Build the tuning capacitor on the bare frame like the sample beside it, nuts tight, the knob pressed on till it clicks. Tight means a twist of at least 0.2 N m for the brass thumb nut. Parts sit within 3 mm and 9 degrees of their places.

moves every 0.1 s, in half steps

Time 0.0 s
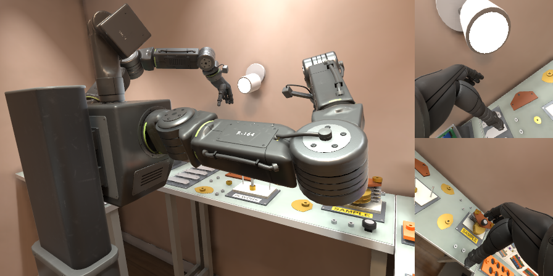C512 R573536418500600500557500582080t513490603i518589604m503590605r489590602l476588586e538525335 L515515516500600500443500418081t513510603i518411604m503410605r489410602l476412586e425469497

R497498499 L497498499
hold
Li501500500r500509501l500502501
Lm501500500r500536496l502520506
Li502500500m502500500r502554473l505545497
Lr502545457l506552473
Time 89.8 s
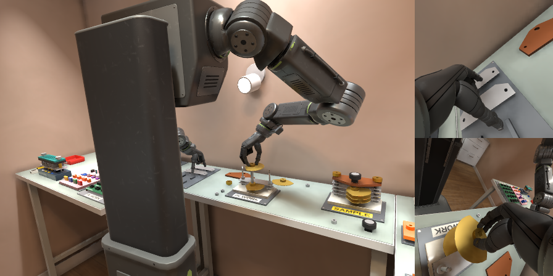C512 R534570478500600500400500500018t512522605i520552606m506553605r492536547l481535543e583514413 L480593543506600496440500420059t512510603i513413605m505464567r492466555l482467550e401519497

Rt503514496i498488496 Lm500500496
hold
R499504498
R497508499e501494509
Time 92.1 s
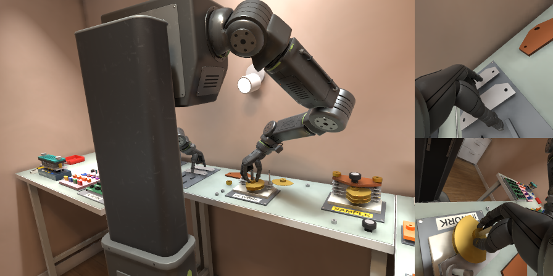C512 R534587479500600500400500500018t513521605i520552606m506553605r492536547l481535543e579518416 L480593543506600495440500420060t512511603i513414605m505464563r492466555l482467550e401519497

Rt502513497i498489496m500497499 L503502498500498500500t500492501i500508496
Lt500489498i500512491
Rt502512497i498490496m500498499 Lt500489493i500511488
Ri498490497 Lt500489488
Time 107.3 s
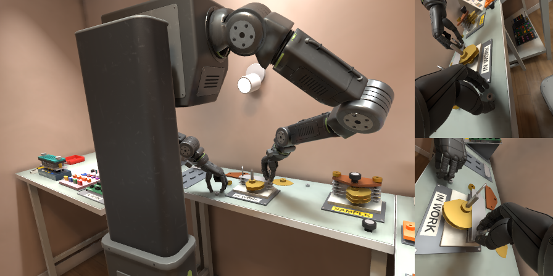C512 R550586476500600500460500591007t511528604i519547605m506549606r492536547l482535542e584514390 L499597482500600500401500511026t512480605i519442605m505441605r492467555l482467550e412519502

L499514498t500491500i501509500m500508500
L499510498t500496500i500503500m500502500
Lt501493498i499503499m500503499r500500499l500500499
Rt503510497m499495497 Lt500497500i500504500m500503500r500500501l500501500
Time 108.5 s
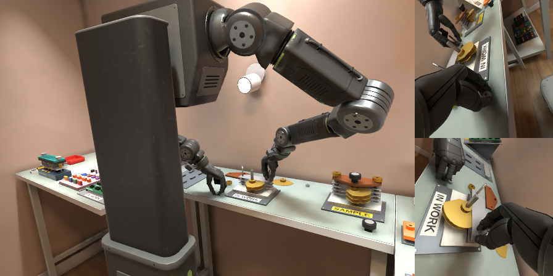C512 R550586476500600500460500591007t513528604i519547605m505548605r492536547l482535542e584514390 L499599482500600500401500511007t513470604i520451605m505449605r492467553l483467548e413520501

Rt500505498i500497499m500498499 L499492498r500500498
R499496498t499500500i500499500m500499500 L499478498r500500498l500500498
R499488498t500499500i500501500m500501500 L503456501r500500498l500500498
R497474499t501498500i499502500m500502500 L508430502
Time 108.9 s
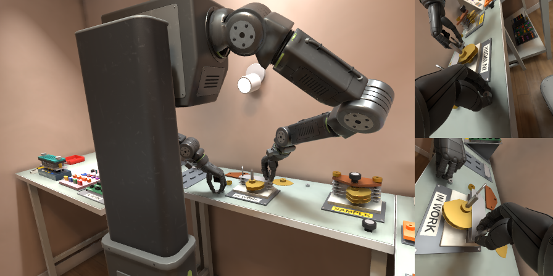C512 R550586476500600500460500591008t512527604i520548606m505549605r492536547l482535542e584514390 L499597482500600500401500511007t513470604i520451605m505450604r492467551l482467546e412519502

R497456499t501498500i499503500m500503500 L521412508r500500498l500500498
R499438498t500497500i500503500m500503500 L535404514
R502436503500502500500t500494500i500508500m500507500r500500502l500499503 L553408521
R508452509500504500500t500495500i501507500r500499503l500499502 L572418528r500499499l500499499
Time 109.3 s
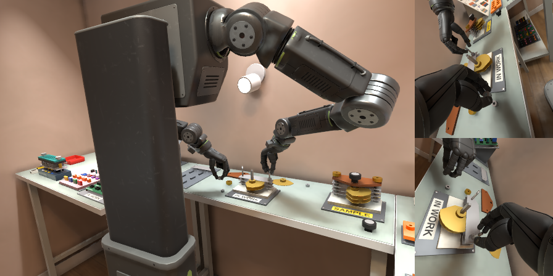C512 R550578476500600500460500592014t513525605i519551605m505552605r492536547l482535542e586510389 L503584483500600500401500511007t513470604i520451605m505450604r492467549l482467544e413514507

R519480526500510500500t500497500r500498506l501498505 L591430535
R534512547500518500500l500499502 L601444541e591472533
R552538569500528500500t500496500i500504500m500504500r500500503l501498503 L597458538e590474527
R566558586500538500500t500494500i500507500m500507500r500500503l500499502 L579470533r500499499l500499499
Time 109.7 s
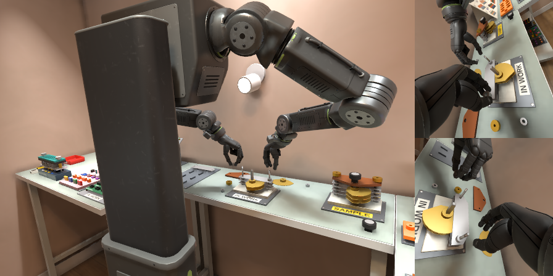C512 R555577482500600500468500595025t512520605i520558606m505558605r492534553l482533547e586512393 L520572490499600500401499511007t513470604i520451605m505450604r492466548l482466544e427510512

R571566595500544500500i500506500r500500502l501499502 L554482523
R571566595502544499500 L528490511
R561558582501538497500r500500501l500500501
R547544565501526497500 Lr499499499
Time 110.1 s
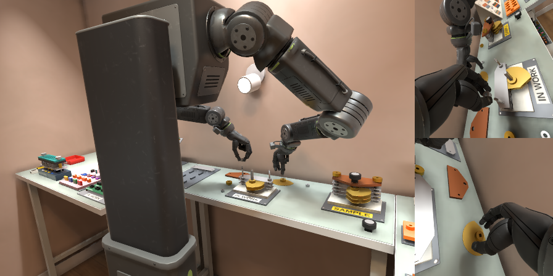C512 R567587498499600500491500600036t512515605i520564606m505564605r492534555l482532549e579520405 L527570493499600500401499511007t513470604i520451605m505450604r492465548l482465543e434509513

R531530542501516497500
Rl500501501
hold
hold
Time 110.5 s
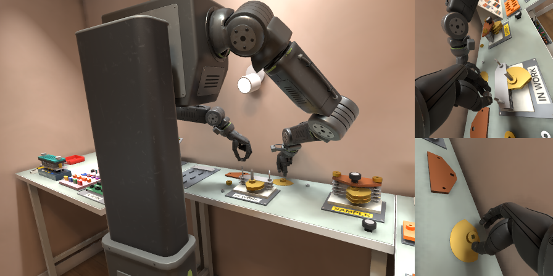C512 R571591503500600500497500600037t512515605i520564606m505564605r492534555l482533550e576522410 L527570493500600500401500511007t513470604i520451605m505450604r491464547l482465543e434509513

hold
hold
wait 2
R499510498 L496506498t502490496i499505498m499505498
R499520498 L494514499t502489496i499506498
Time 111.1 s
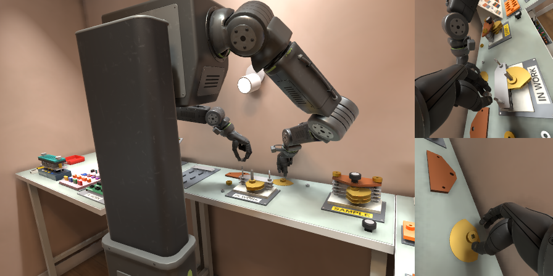C512 R571592503500600500498500600037t512515605i520564606m505564605r492534555l482533550e576522410 L527570493500600500401500511007t513470604i520451605m505450604r491464547l482465543e433509513

R499528498 L494522499m500506498r500499500
R497528499 L494524499
R497524499 L496522498t501490497
R497518499t500503500i500497500m500498500 L497522499
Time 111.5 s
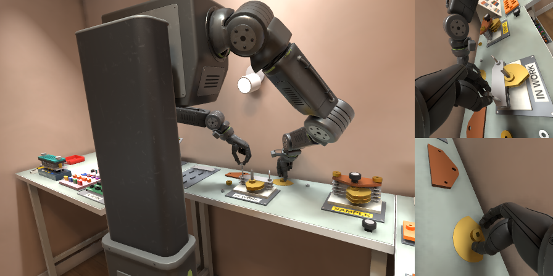C512 R571597503500600500498500600037t512515605i520564606m505564605r492534555l482533550e574523411 L527574493500600500401500511007t513470604i520451605m505450605r491464547l482465543e433510512

R499514498t500505500i500495500m500495500 L499534498
R497508499t500505500i500494500 L499546498
Rt500505500i500494500m500495500 L497554499
R499502498t500504500i500494500m500495500 L497550499
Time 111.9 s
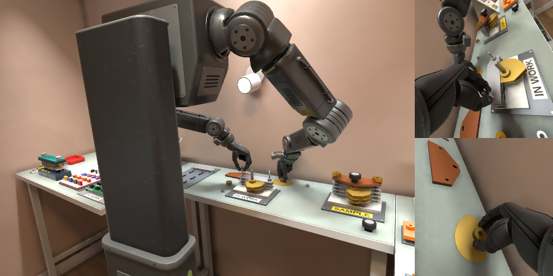C512 R571598503500600500498500600025t513520605i520557606m505559605r492534555l482533550e574524412 L527582493500600500401500511007t513470604i520451605m506450605r491464547l482465543e434513510

R499500498t500504500i500494500m500495500 L499538498
Rt500505500i500494500m500495500 L499522498
Rt500499500i500499500m500495500
Rm500495500 L496504498
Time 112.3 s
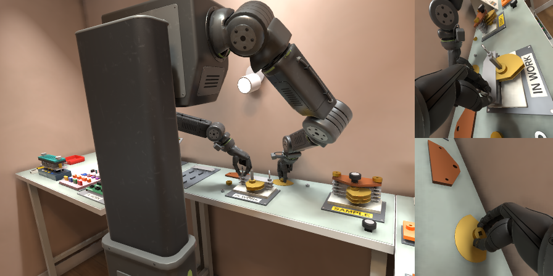C512 R571599503500600500498500600020t512521605i520554606m505554605r492534555l482533550e574524412 L527586493500600500401500511007t513470604i520451605m506450605r491464547l482465543e435515508

Rt501505499i499495499m500499500
Rt501513497i499493498m500499499r500500499l500500499
Rt501514497i499493498m500498498r500500497l501500498
L499498498
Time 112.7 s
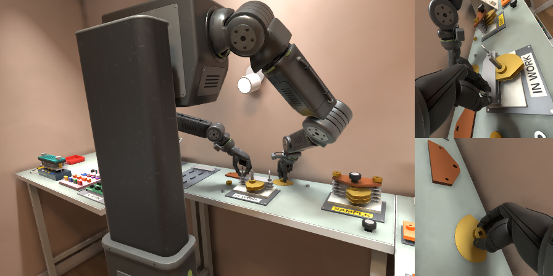C512 R572599503500600500498500600018t512522605i520553606m505553605r492534554l482533549e574524412 L527586493500600500401500511006t513470604i520451605m506450605r491464547l482465543e435515508

R497490499i499493498l501500498 Lt500495498i499503499m500503498
R497478499500498500500m500496499r500500498l500500498 L499496498t501500500i500501500m500501500
R492458495500488500500i499492498r500500498 L497486499t500501500i500499500m500499500
R483436487500470500500 L497472499t500501500i500498500m500498500
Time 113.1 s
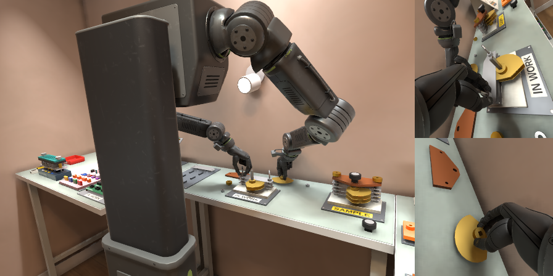C512 R571595503500600500494500600018t512522605i520553606m505553605r492534551l482533547e575523411 L527585493500600500401500511009t513471604i521450605m506449605r491464547l482465543e435515508

R466420476500450500500t502513497m500496498r500500498l500500498 L497450499t500502500i500497500m500497500
R451412467500432500500t502514496i498491497r500500498 L499428498t500503500i500497500m500497500
R440414460500422500500t502515496m500495498r500500498 L492424510499496498500t500506500i500493500m500494500r500502502l500500502
R435420456498416501500r500501498l500501498 L482440528499488498500t500506500r500501502l500501503
